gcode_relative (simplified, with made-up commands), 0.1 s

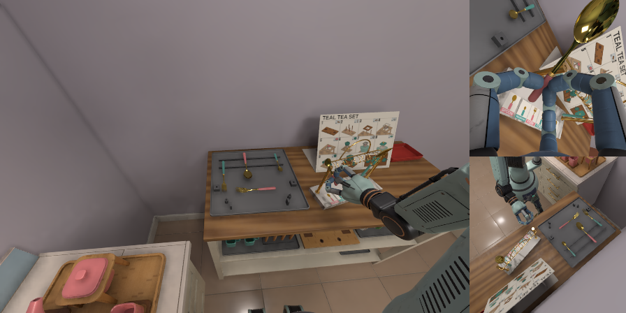R 430 -196 187, 89 6 -46, 28 -85 44, 5, tips 0 -14 132, 7 5 131, -5 5 132. Base. Head -3 44. Camera 54 206 673, 72 -4 -69, -6 -100 0

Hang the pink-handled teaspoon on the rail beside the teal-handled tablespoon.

G91 G1 X3.5 Y-22.8 Z-2.2 A4.1 B-1.6 C-1.7 S0.0
